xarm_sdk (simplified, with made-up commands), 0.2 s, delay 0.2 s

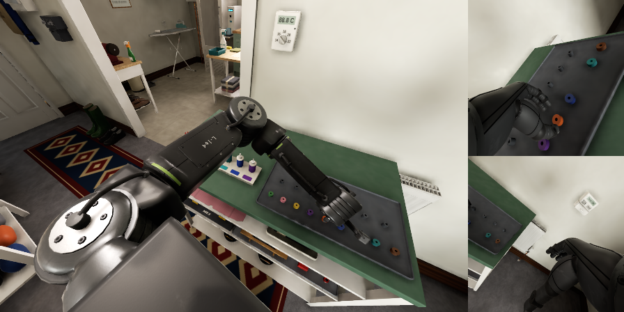R 376 -427 283, 0 0 -100, 100 0 0, 81, tips 13 -10 103, 18 89 104, 3 90 105, -11 90 102, -24 88 86. L 487 -68 46, 0 1 -100, -98 22 0, 33, tips 12 -16 104, 20 -62 106, 6 -62 105, -8 -34 55, -18 -33 50. Base. Head 38 46. Camera 117 48 559, 55 43 -72, 61 -79 0
right.set_servo_cartesian([375.7, -427.0, 282.9, -179.9, 0.0, 90.1])
right.set_gripper_position(850)
right.move_thumb(12.5, -10.4, 103.3)
right.move_index(17.7, 89.0, 104.3)
right.move_middle(3.3, 89.6, 105.3)
right.move_ring(-10.5, 89.9, 102.2)
right.move_little(-23.7, 87.8, 85.8)
left.set_servo_cartesian([487.1, -68.4, 45.6, 179.9, 0.3, -102.7])
left.set_gripper_position(344)
left.move_thumb(12.2, -16.4, 104.5)
left.move_index(20.0, -61.7, 105.6)
left.move_middle(5.5, -61.7, 105.1)
left.move_ring(-8.0, -33.8, 55.3)
left.move_little(-17.7, -32.6, 49.8)
base.move(0.0, 0.0, 0.0)
head.move(37.8, 45.8)

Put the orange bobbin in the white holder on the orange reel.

right.set_servo_cartesian([375.6, -427.9, 282.5, -179.9, -0.1, 90.0])
left.set_servo_cartesian([486.9, -67.7, 41.8, 180.0, 0.2, -102.8])
left.set_gripper_position(340)
left.move_thumb(12.4, -16.9, 104.5)
left.move_index(20.0, -61.1, 105.5)
left.move_ring(-8.0, -33.8, 55.4)
left.move_little(-17.2, -32.8, 49.3)
base.move(0.1, 0.1, 0.0)
head.move(37.7, 45.8)
